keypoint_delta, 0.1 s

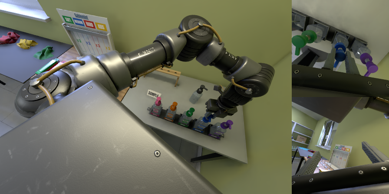R -55 445 124, -53 -50 68, 83 -47 29, 110. L 340 538 239, 0 100 0, 98 0 -20, 25. Base. Head 43 56. Camera 708, 0 83 55, 100 0 0

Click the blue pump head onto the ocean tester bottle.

R501500501500500500500500501 L501509501488500501509500496 B500500500 E500500
